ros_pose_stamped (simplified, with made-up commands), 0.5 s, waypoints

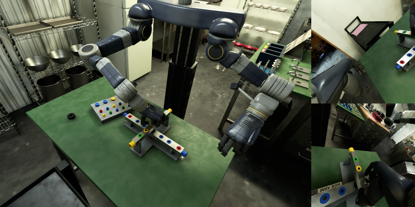R 394 64 946, 0 0 -100, -58 82 0, 24, tips 16 19 107, 17 74 107, 6 44 68, -10 40 60, -22 41 54. L 442 377 1059, 0 -1 -100, -94 35 -1, 37, tips 15 -21 125, 23 -72 125, 6 -73 125, -10 -40 66, -21 -39 59. Base. Camera 881 301 1527, -69 -33 -64, -48 88 6
right_pose: {position: {x: 0.3943, y: 0.0638, z: 0.9462}, orientation: {x: -0.303, y: 0.953, z: 0.000, w: 0.001}}
right_gripper: {position: 0.0244}
right_thumb: {thumb_x: 0.0161, thumb_y: 0.0191, thumb_z: 0.1069}
right_index: {index_x: 0.0166, index_y: 0.0735, index_z: 0.1073}
right_middle: {middle_x: 0.0064, middle_y: 0.0436, middle_z: 0.0683}
right_ring: {ring_x: -0.0101, ring_y: 0.0402, ring_z: 0.0601}
right_little: {little_x: -0.0219, little_y: 0.0407, little_z: 0.0540}
left_pose: {position: {x: 0.4420, y: 0.3774, z: 1.0586}, orientation: {x: 0.571, y: -0.821, z: 0.004, w: 0.000}}
left_gripper: {position: 0.0368}
left_thumb: {thumb_x: 0.0148, thumb_y: -0.0209, thumb_z: 0.1245}
left_index: {index_x: 0.0234, index_y: -0.0724, index_z: 0.1249}
left_middle: {middle_x: 0.0058, middle_y: -0.0729, middle_z: 0.1251}
left_ring: {ring_x: -0.0099, ring_y: -0.0401, ring_z: 0.0657}
left_little: {little_x: -0.0215, little_y: -0.0387, little_z: 0.0595}
base: {forward: 0.0000, left: 0.0000, turn_left: 0.000}

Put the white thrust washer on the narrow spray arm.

right_pose: {position: {x: 0.3940, y: 0.0643, z: 0.9667}, orientation: {x: -0.303, y: 0.953, z: 0.000, w: 0.001}}
right_gripper: {position: 0.0243}
right_thumb: {thumb_x: 0.0161, thumb_y: 0.0201, thumb_z: 0.1059}
right_index: {index_x: 0.0162, index_y: 0.0744, index_z: 0.1073}
right_middle: {middle_x: 0.0064, middle_y: 0.0433, middle_z: 0.0752}
right_ring: {ring_x: -0.0101, ring_y: 0.0402, ring_z: 0.0656}
right_little: {little_x: -0.0217, little_y: 0.0397, little_z: 0.0579}
left_pose: {position: {x: 0.4421, y: 0.3776, z: 1.0584}, orientation: {x: 0.571, y: -0.821, z: 0.004, w: 0.000}}
left_thumb: {thumb_x: 0.0148, thumb_y: -0.0203, thumb_z: 0.1245}
left_middle: {middle_x: 0.0057, middle_y: -0.0730, middle_z: 0.1251}
left_ring: {ring_x: -0.0099, ring_y: -0.0400, ring_z: 0.0654}
left_little: {little_x: -0.0212, little_y: -0.0387, little_z: 0.0595}
base: {forward: -0.0001, left: 0.0000, turn_left: 0.000}
